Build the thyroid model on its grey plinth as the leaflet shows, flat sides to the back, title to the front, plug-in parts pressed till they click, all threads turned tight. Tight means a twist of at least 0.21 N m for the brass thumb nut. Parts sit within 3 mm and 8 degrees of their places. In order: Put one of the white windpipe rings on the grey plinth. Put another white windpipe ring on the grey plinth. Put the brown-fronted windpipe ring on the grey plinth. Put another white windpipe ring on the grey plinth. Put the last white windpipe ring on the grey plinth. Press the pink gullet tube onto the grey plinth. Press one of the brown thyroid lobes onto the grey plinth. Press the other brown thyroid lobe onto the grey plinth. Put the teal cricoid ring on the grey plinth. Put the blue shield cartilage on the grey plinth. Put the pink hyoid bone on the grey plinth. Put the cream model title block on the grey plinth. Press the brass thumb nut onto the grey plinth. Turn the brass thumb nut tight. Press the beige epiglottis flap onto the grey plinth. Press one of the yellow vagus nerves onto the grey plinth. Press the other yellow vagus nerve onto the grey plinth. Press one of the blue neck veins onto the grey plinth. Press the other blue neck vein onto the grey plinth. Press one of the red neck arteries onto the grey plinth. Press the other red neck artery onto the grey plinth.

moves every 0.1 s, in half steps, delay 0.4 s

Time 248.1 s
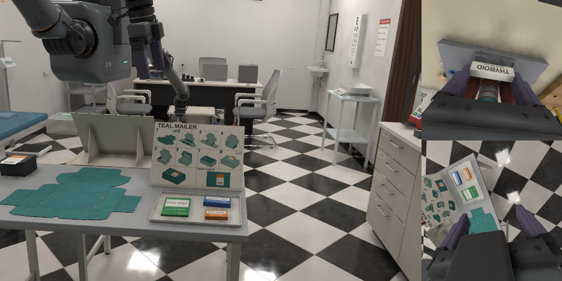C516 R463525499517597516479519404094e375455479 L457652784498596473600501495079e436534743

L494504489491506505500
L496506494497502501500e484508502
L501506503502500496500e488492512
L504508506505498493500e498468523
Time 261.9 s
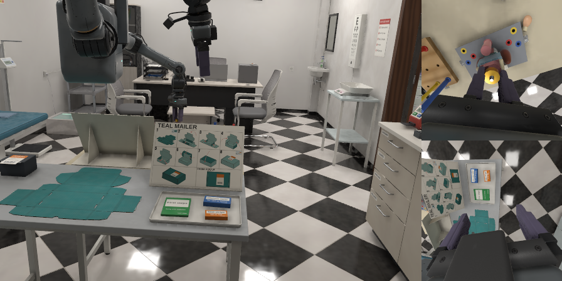C516 R496525530510597520513519403094e420455481 L457622770500600499418500557029e396515755

L501500499499614499500
L501500499499614499500
L503500497500614500500
L503500497499616499500
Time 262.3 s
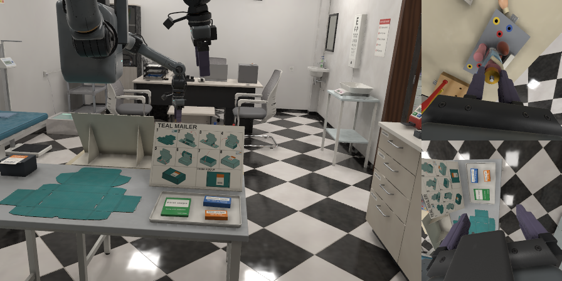C516 R495525530510597520513519403094e420455481 L457622770500600500478500597029e396515755

L503500497499616499500
L501500496499614499500
L501500496499614499500
L500500497500616500500
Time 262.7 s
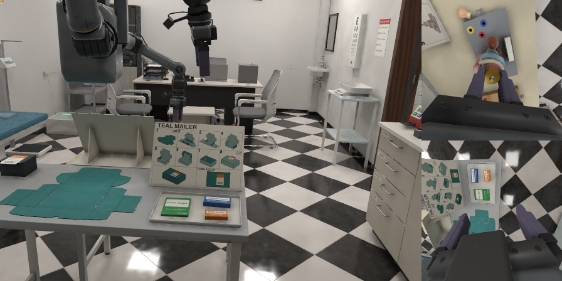C516 R495525530510597520513519403094e420455481 L457622770499600500561500580029e396515755

L500500497499616499500
L500500497499614499500
L500500497500614500500
L500500497497614500500
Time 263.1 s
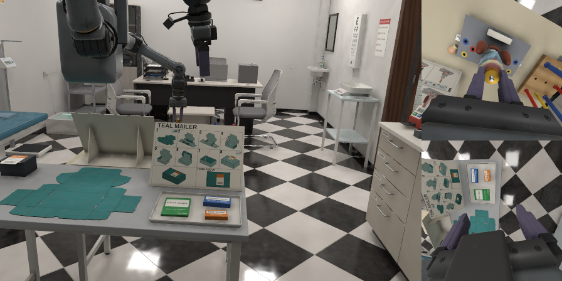C516 R496525530510597520513519403094e420455481 L457622770500600500600500504029e396515755

L499500499497614500500
L499500499500616500500
L499500499499616499500
L499500499499614499500
